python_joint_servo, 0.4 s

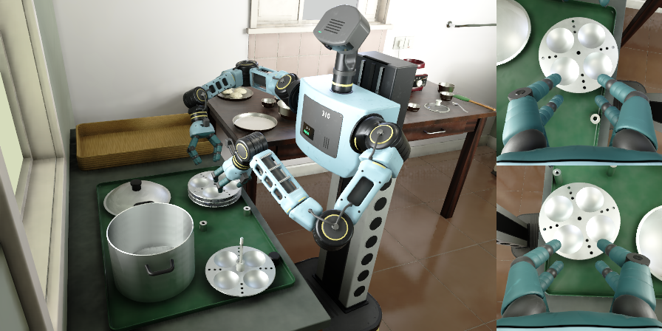R joints 45 88 -51 120 -63 67 -152, 391 -250 101, 4 58 -81, 100 -7 0, 50, tips 19 -33 131, 19 33 131, -19 33 131, -19 -33 131. L joints 49 20 -55 115 -115 85 -101, 390 -73 106, 4 -57 -82, -100 -7 0, 50, tips 19 33 131, 19 -33 131, -19 -33 131, -19 33 131. Torso joints 588. Base. Camera 848 902 767, -42 -77 -49, -89 45 4
right.servo_j([0.781, 1.535, -0.881, 2.088, -1.105, 1.161, -2.661])
right.gripper.move(0.050)
right.move_thumb(0.019, -0.033, 0.131)
right.move_index(0.019, 0.033, 0.131)
right.move_middle(-0.019, 0.033, 0.131)
right.move_ring(-0.019, -0.033, 0.131)
left.servo_j([0.847, 0.355, -0.954, 2.004, -2.002, 1.476, -1.764])
left.gripper.move(0.050)
left.move_thumb(0.019, 0.033, 0.131)
left.move_index(0.019, -0.033, 0.131)
left.move_middle(-0.019, -0.033, 0.131)
left.move_ring(-0.019, 0.033, 0.131)
torso.move(0.588)
base.move(0.000, 0.000, 0.000)

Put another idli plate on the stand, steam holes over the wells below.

right.servo_j([0.767, 1.526, -0.893, 2.085, -1.126, 1.148, -2.663])
right.move_middle(-0.019, 0.034, 0.131)
left.servo_j([0.830, 0.357, -0.970, 1.992, -2.021, 1.452, -1.778])
left.move_thumb(0.019, 0.033, 0.130)
left.move_index(0.019, -0.034, 0.131)
left.move_middle(-0.019, -0.033, 0.132)
